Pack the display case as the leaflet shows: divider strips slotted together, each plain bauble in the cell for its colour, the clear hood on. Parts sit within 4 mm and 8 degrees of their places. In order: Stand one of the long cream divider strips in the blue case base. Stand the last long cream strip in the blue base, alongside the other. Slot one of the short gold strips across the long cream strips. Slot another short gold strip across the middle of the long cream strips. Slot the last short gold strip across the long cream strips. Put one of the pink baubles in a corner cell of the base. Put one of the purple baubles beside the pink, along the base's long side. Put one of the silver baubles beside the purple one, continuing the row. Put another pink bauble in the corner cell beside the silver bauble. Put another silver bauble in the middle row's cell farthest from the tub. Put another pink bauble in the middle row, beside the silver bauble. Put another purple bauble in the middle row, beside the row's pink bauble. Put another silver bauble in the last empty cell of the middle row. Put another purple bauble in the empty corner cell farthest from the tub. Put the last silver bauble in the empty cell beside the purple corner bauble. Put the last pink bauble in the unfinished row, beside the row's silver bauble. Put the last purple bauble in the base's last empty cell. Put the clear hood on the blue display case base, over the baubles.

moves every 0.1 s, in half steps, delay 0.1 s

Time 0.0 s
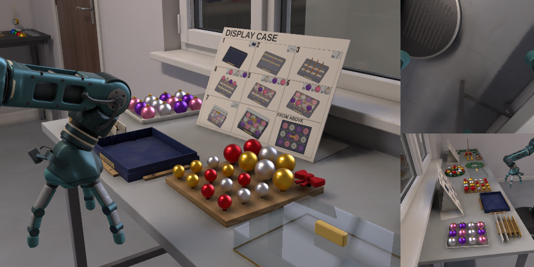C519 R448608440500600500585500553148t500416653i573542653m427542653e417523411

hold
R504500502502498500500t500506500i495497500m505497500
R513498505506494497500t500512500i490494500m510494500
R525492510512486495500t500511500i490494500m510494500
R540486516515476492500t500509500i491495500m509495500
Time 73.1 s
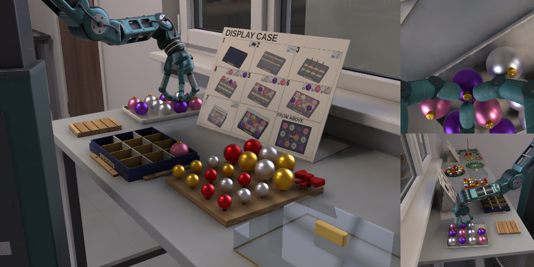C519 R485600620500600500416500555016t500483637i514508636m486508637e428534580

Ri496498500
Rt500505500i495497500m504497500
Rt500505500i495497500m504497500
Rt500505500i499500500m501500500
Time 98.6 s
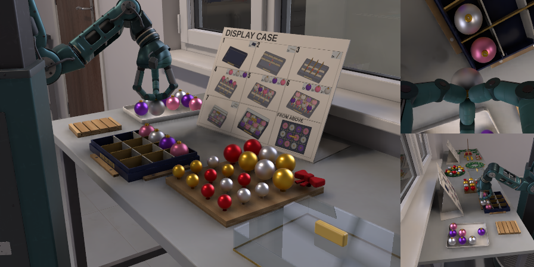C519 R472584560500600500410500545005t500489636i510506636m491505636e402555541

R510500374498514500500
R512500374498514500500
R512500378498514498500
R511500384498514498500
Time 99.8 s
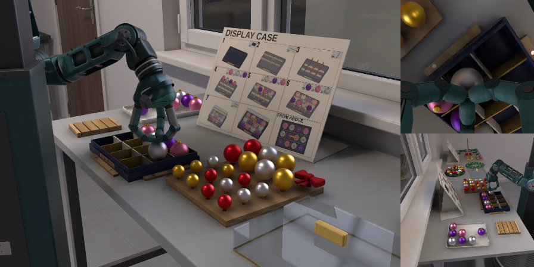C519 R477595514500600499420501560005t500489636i510506636m491505636e400555535

R500500500
R500502500
R498510500504500498500
R498518500
R498522500504502498500
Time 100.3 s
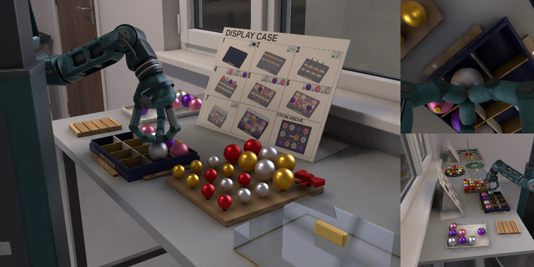C519 R477597514501600500420501560005t500489636i510506636m491505636e399555535

R500518500
R500510500
hold
hold
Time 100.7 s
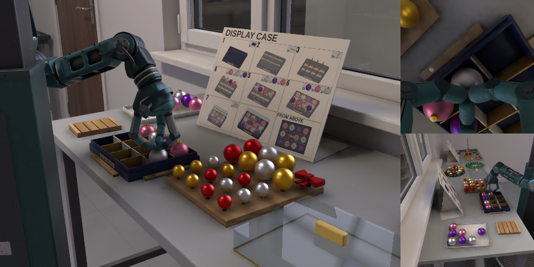C519 R477600514501600501420500561005t500489636i510506636m491505636e398555535

R498500500500498500500i495497497m505497497
Rt500501499i498499499m502499499
R500500500t500499500i501500500m499500500
Rt500498500i501501500m499501500
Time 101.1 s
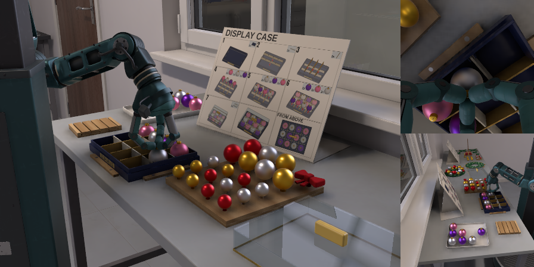C519 R476600514502600501420500560005t500489636i510506636m491505636e398555535

Rt500497500i502501500m498501500
Rt500494500i505503500m495503500
hold
hold
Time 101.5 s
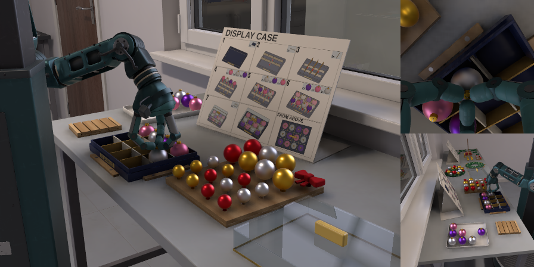C519 R476600514501600501420500560013t500485636i513507636m487507636e398555535

R500484500
R500468504
R500464518
R500468538500498500500
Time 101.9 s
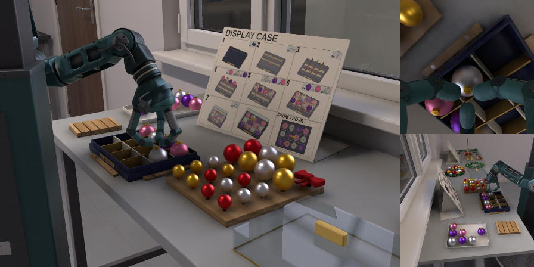C519 R477595515502600501420501560018t500483636i515509636m485508636e399555535

R503482570500494500500
R503494596500494502500
R503500612500494502500
R504500620500492500500
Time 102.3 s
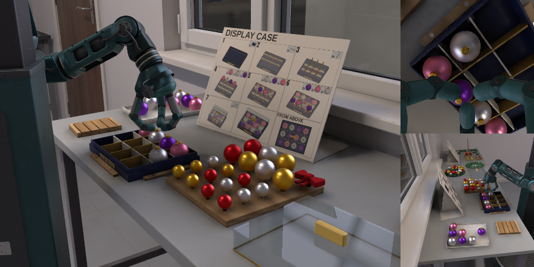C519 R477592531501600501418501557018t500483636i515509636m485509636e399555537

R504500620500492500500
R504500620502492502500
R504500618502492502500
R504500620502492500500
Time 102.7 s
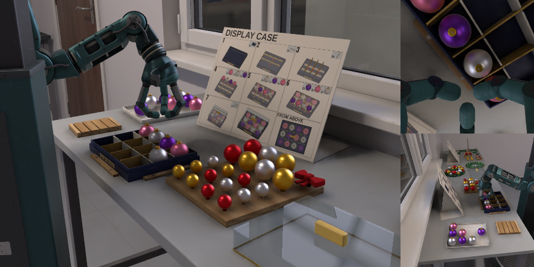C519 R477592557501600500415501552018t500483636i515509636m485509636e405554543

R504500620500492500500
R504498620500492502500
R504498620502492502500
R504500620502492500500
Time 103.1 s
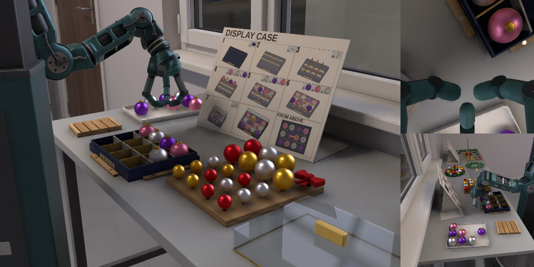C519 R478592584501600500412501547018t500483636i515509636m485509636e413551555

R502500618502494500500
R502498618502494500500
R504498618500492500500
R503498616500492500500
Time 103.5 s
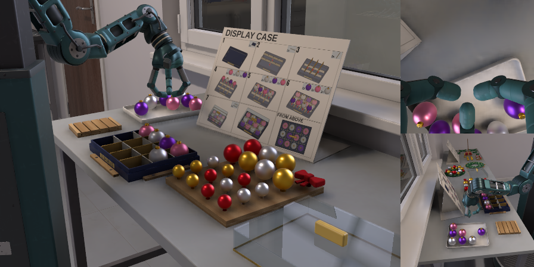C519 R478592610501600500409501542018t500483636i515509636m485509636e419543571

R504498600502492500500
R502500578
R501504550502496500500
R501506526
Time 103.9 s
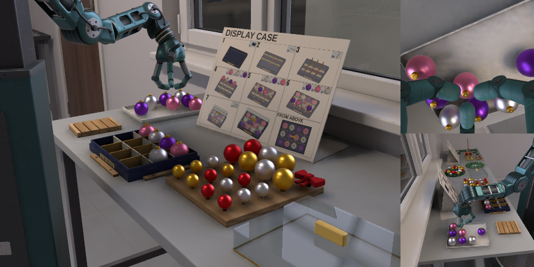C519 R478592630500600500407500538018t500483636i515509636m485509636e424533583

R499506510
hold
hold
hold
R502514498
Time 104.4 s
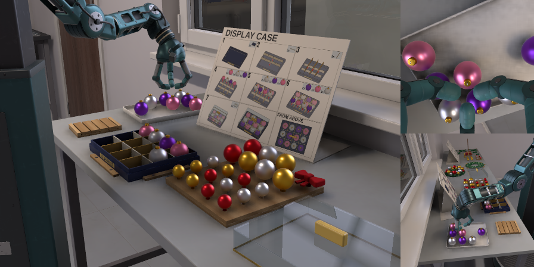C519 R478593632501600500407500537018t500483636i515509636m485509636e424532584

R502528498
R500532498
R500528500
R500518500
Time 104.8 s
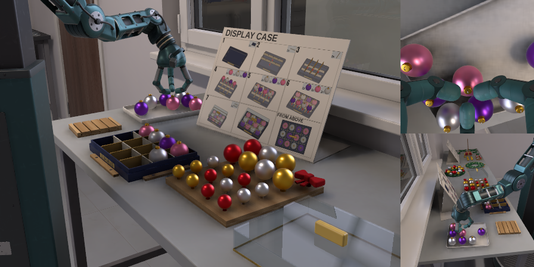C519 R478599632500600500407500537018t500483636i515509636m485509636e424532585

R500506500500500500500
hold
hold
Rt500505500i496498500m504498500
hold
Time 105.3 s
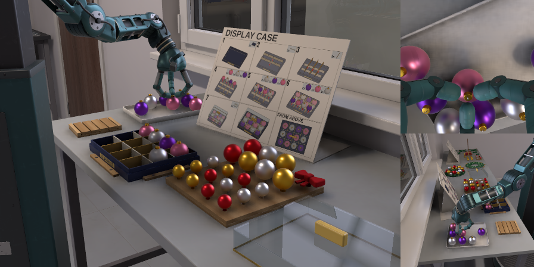C519 R478600632500600500407500537016t500484636i514508636m486508636e424532585

Rt500505500i496498500m504498500
Rt500504500i496497500m504498500
Rt500504500i496497500m504498500
Rt500504500i496497500m504498500
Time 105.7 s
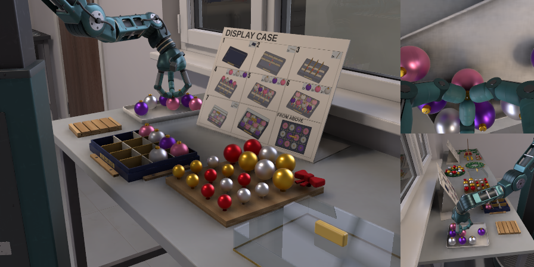C519 R478600632500600500407500537006t500489636i510506637m490506637e424532585

Rt500500499i498499498m502499498
Rt500502497i496497495m505497495
R498492500
R500476500
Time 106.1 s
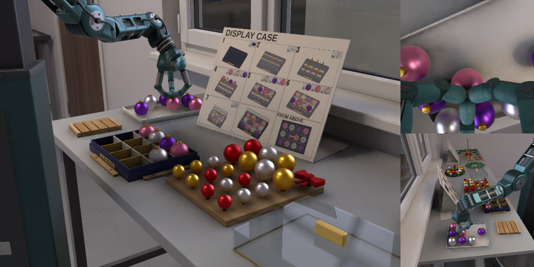C519 R478599632500600500407500537005t500489636i509505636m490506636e424532585

R500456498t500503498i495497497
R499436492t500504498m505497496
R497436470t500504497i494496496m506496495
R494456438498502502500
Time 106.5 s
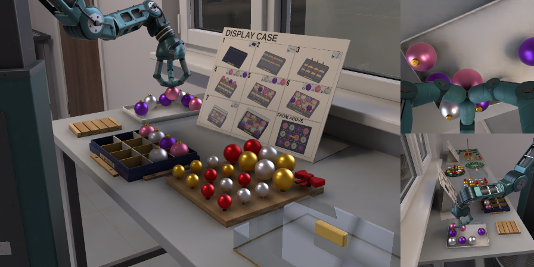C519 R478587629501600501407500537005t500489636i509505636m490506636e423535582

R491478408498504502500
R489492391
R486500379498502500500
R486500375498504500500
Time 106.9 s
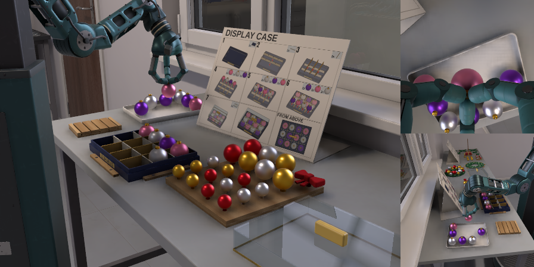C519 R476584607500600500408500539005t500489636i509505636m490506636e417545566

R488500377
R488502379498502502500
R488502379498502502500
R488502379498504500500
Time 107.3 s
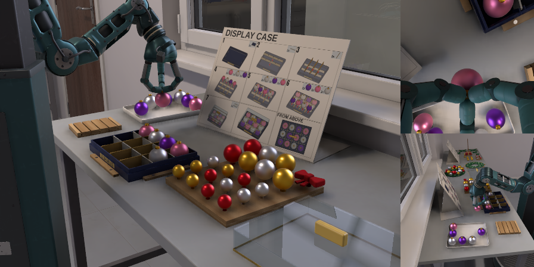C519 R473584580499600500409499541005t500489636i509505636m490506636e409552551

R488500381
R486500379498502500500
R486500381498504500500
R488500379
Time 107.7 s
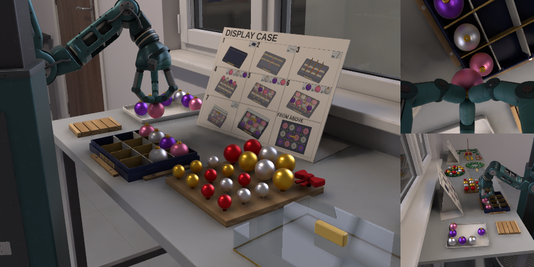C519 R471584553500600500410500543005t500489636i509505636m490506636e400555540

R489502385498502500500
R487502393498502500500
R490514415498502500500
R494538440
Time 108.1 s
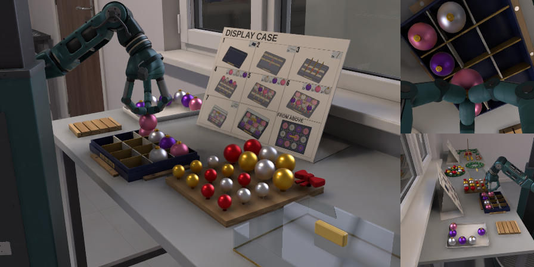C519 R469586531499600500410500544005t500489636i509505636m490506636e394556536

R497550466
R498546484
R500530496
R500514500
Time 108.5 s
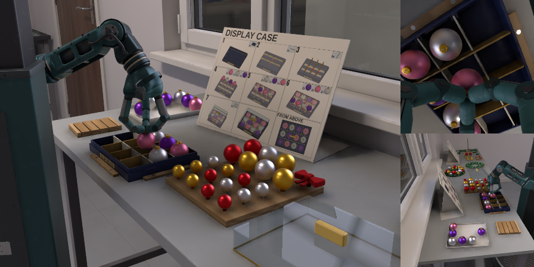C519 R468595526499600499410500545005t500489636i509505636m490506636e390556536

hold
hold
hold
R500510500500502498500
R500520500
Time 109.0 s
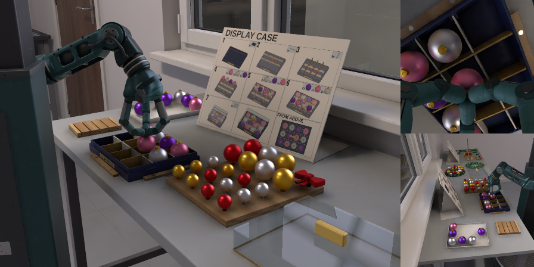C519 R469595526500600499411500545005t500489636i509505636m490506636e389556536

R500520500t500505496m506495495
R500516500m506495495
R500510500i495496495m506495495
Ri495496495m506495495
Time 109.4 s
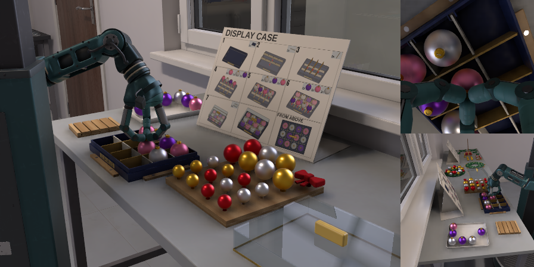C519 R469599526500600499411500545005t500489636i509505636m490506636e388556536

Ri495496495m506495495
Ri495496496m506495496
Rt500504498i496497497m504496497
Rt500501499i499499499m502499499
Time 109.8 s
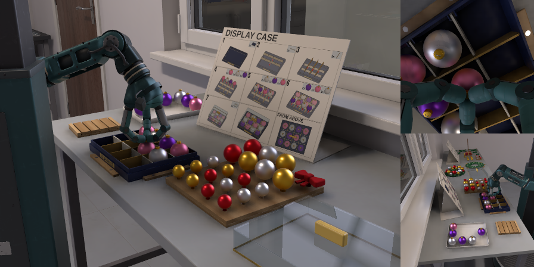C519 R469600526500600499411501545005t500489636i509505636m490506636e388556536

R500500500500498500500t500499500i501500500m499500500
Rt500498500i501501500m499501500
Rt500497500i502501500m498501500
Rt500495500i505503500m495503500
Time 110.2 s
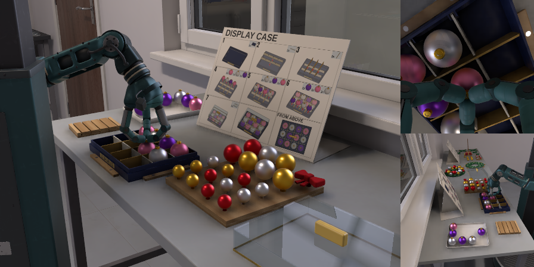C519 R469600526500600499410501545007t500488636i510506636m490506636e388556536

hold
hold
R500484500
R498468502
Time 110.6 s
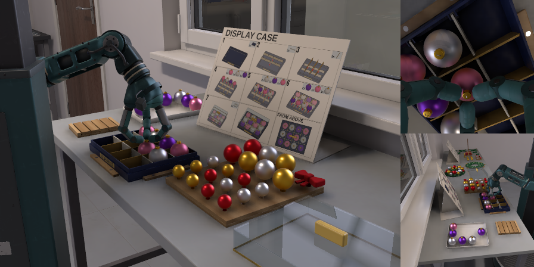C519 R469599526500600499411501545017t500483636i514508636m485508636e389556536

R498464518
R494468541500496500500
R491480571500494500500
R486494598500492500500
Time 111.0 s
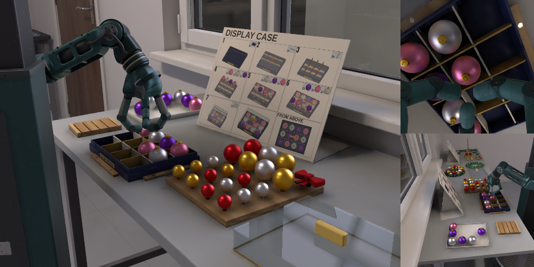C519 R468592532501600499410501543017t500483636i515508636m485509636e389556536

R483500614500490502500
R482500620502490502500
R484500620502490500500
R484502620502490500500
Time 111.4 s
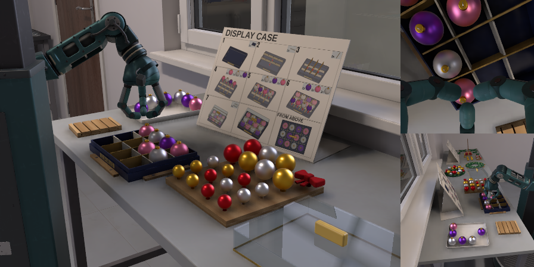C519 R464592557501600498407501537017t500483636i515508636m485509636e392556537

R484502620502490502500
R482500622502490502500
R482500622502490502500
R484500620502492502500
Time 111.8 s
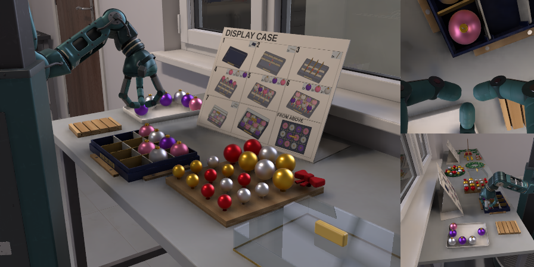C519 R459592583501600499404501530017t500483636i515508636m485509636e399555546

R484498620502492502500
R483498616502490500500
R484500600502490500500
R488500580502494502500
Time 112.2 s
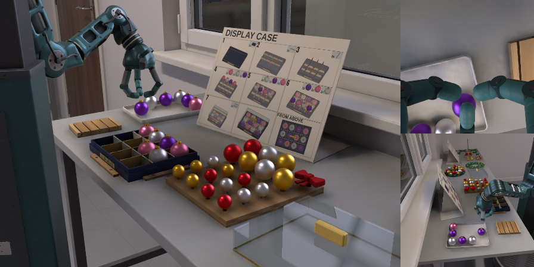C519 R455592608501600499403501523017t500483636i515508636m485509636e405551560

R493504551502496502500
R497508526
R499506510
hold
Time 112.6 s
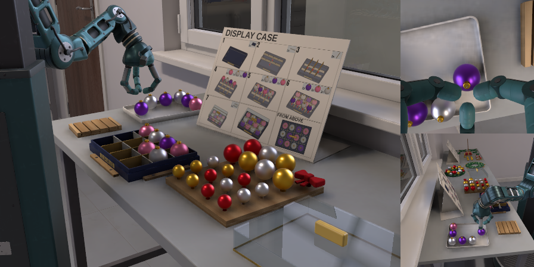C519 R454593618500600499402500520017t500483636i515508636m485509636e406549565

hold
hold
R500514500
R500528500
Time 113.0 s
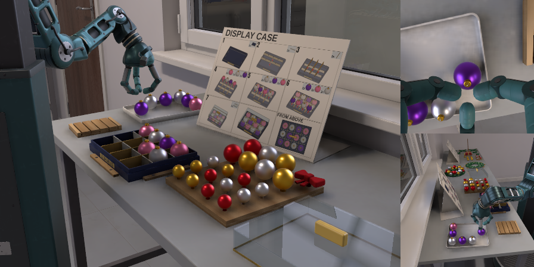C519 R454594618500600500402500520017t500483636i515508636m485509636e406549565

R500532500
R500530500
R500518498
hold
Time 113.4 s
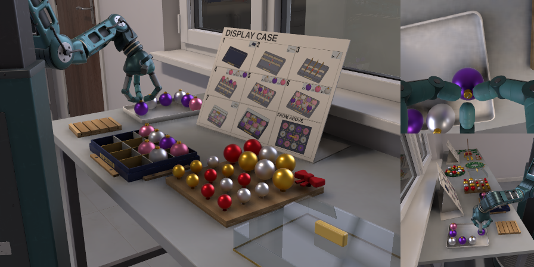C519 R454600618500600500402500520017t500483636i515508636m485509636e406550564

R500500500
hold
Rt500503500i498499500m502499500
Rt500505500i496498500m504498500
Rm504498500
Rt500504500i496498500m504497500
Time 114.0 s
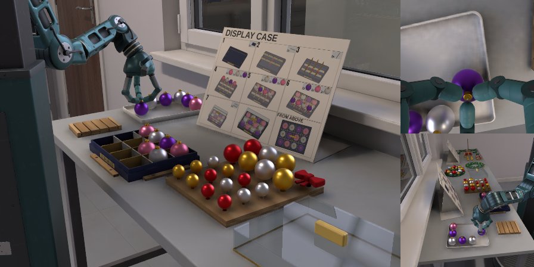C519 R454600618500600500402500520011t500487636i512507636m487507637e406550564

Rt500504500i496498500m504497500
Rt500504500i496498500m504497500
Rt500500499i499499499m501499499
Rt500501498i496498496m504498496
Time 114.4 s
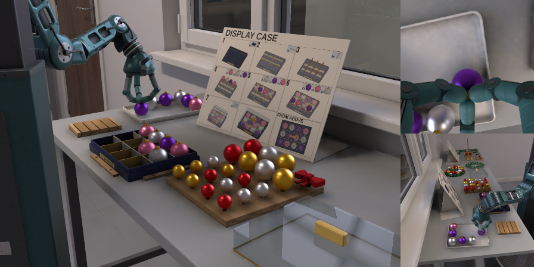C519 R454600618500600500402500520005t500490637i510506637m490506638e406549564

R500500500t500502498
R500484500
R500466498t500503498i496498497m504498497
R499444494t500504497i495497496m505497496
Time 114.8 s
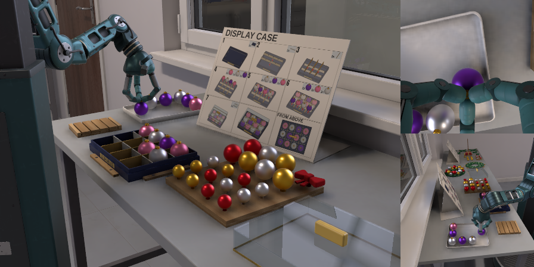C519 R454598618500600500402500520005t500489636i510506636m491505636e406549565

R500434484
R504446455t500505497i494496496m506496496
R506466421500502498500
R508484397500504498500
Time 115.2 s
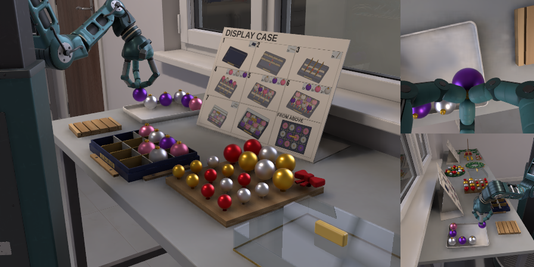C519 R454586611500600500402500521005t500489636i510506636m491505636e405551560

R508494381t500505496
R508500377498504500500
R508502379498504498500
R508502381498504498500
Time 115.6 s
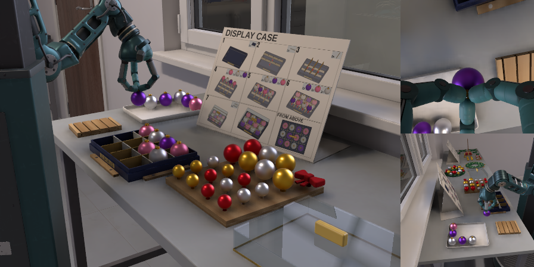C519 R457584586501600501403501523005t500489636i510506636m491505636e398555544

R508500379
R508500377498504498500
R508500379
R509502387500504498500
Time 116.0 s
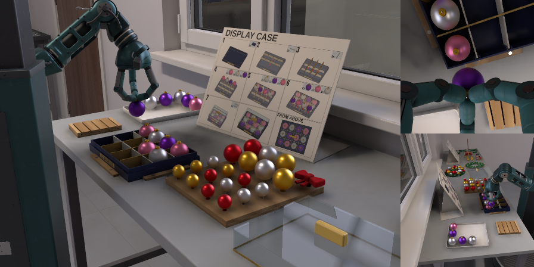C519 R459584559502600500403502526005t500489636i510506636m491505636e387556535

R508506399
R507526425498502498500
R503546453498502498500
R502550476
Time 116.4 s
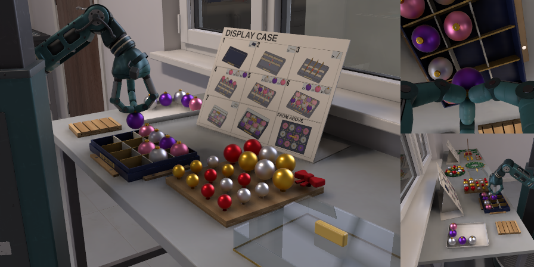C519 R461588540503600500404502528005t500489636i510506636m491505636e381555535

R501540492
R500522500
hold
R500500500
